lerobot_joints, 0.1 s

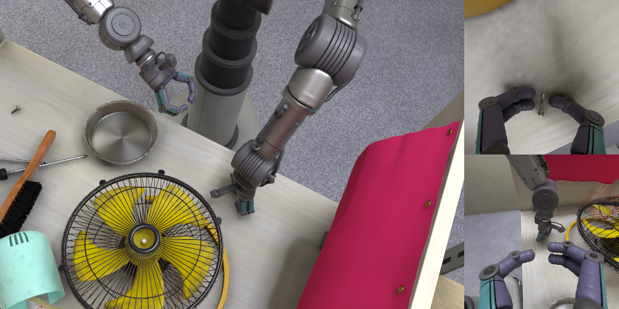R joints 103 39 57 116 7 1 -14, 339 11 175, 26 85 -45, 97 -25 8, 13, tips 0 -13 84, 8 12 85, -8 12 85. L joints 101 3 13 72 -26 -32 60, 392 150 -3, 0 0 -100, -79 -62 0, 13, tips 0 13 83, 8 -12 84, -8 -12 84. Torso joints 292. Camera 778 126 913, -46 -2 -89, -33 93 15
{"right_j1.pos": 102.6, "right_j2.pos": 39.1, "right_j3.pos": 56.9, "right_j4.pos": 116.1, "right_j5.pos": 7.5, "right_j6.pos": 1.2, "right_j7.pos": -14.0, "right_grip.pos": 15, "right_thumb_x.pos": 0.0, "right_thumb_y.pos": -12.6, "right_thumb_z.pos": 84.0, "right_index_x.pos": 7.6, "right_index_y.pos": 11.6, "right_index_z.pos": 84.9, "right_middle_x.pos": -7.6, "right_middle_y.pos": 11.6, "right_middle_z.pos": 84.9, "left_j1.pos": 100.8, "left_j2.pos": 3.2, "left_j3.pos": 13.3, "left_j4.pos": 71.5, "left_j5.pos": -26.1, "left_j6.pos": -32.3, "left_j7.pos": 60.1, "left_grip.pos": 16, "left_thumb_x.pos": 0.0, "left_thumb_y.pos": 12.7, "left_thumb_z.pos": 83.2, "left_index_x.pos": 7.6, "left_index_y.pos": -11.6, "left_index_z.pos": 83.9, "left_middle_x.pos": -7.6, "left_middle_y.pos": -11.6, "left_middle_z.pos": 83.9, "t1.pos": 291.5}

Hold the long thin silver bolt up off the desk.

{"right_j1.pos": 102.7, "right_j2.pos": 39.0, "right_j3.pos": 56.8, "right_j4.pos": 116.0, "right_j5.pos": 7.5, "right_j6.pos": 1.1, "right_j7.pos": -14.0, "right_grip.pos": 16, "right_thumb_x.pos": 0.0, "right_thumb_y.pos": -13.0, "right_thumb_z.pos": 84.4, "right_index_x.pos": 7.6, "right_index_y.pos": 12.3, "right_index_z.pos": 85.0, "right_middle_x.pos": -7.6, "right_middle_y.pos": 12.3, "right_middle_z.pos": 85.0, "left_j1.pos": 100.1, "left_j2.pos": 3.2, "left_j3.pos": 13.4, "left_j4.pos": 70.9, "left_j5.pos": -26.1, "left_j6.pos": -32.4, "left_j7.pos": 59.9, "left_grip.pos": 15, "left_thumb_x.pos": 0.0, "left_thumb_y.pos": 11.7, "left_thumb_z.pos": 84.2, "left_index_x.pos": 7.6, "left_index_y.pos": -10.6, "left_index_z.pos": 84.9, "left_middle_x.pos": -7.6, "left_middle_y.pos": -10.6, "left_middle_z.pos": 84.9, "t1.pos": 291.4}
